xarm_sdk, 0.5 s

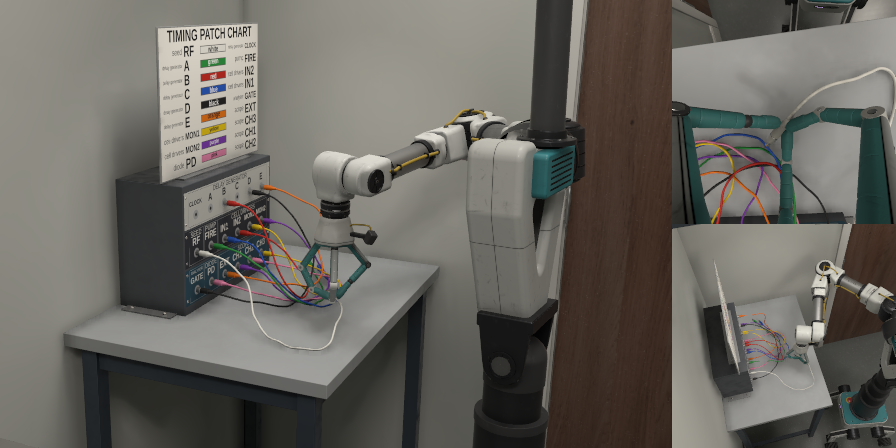R 451 -163 25, 2 -2 -100, 46 89 -1, 6, tips 0 -11 166, 5 6 165, -5 7 166. Base. Camera -414 1269 656, 50 -83 -26, -85 -52 2
arm.set_servo_cartesian([450.7, -162.7, 24.9, -179.3, 1.5, 152.9])
arm.set_gripper_position(28)
arm.move_thumb(0.0, -11.2, 166.0)
arm.move_index(4.8, 6.1, 165.1)
arm.move_middle(-5.0, 7.3, 165.6)
base.move(0.0, 0.0, 0.0)

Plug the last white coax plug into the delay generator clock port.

arm.set_servo_cartesian([524.9, -132.3, 128.3, -174.4, 8.4, 173.0])
arm.set_gripper_position(0)
arm.move_thumb(0.0, 1.2, 158.8)
arm.move_index(-4.3, -2.8, 157.5)
arm.move_middle(4.7, -2.9, 158.0)
base.move(0.0, 0.1, 0.0)
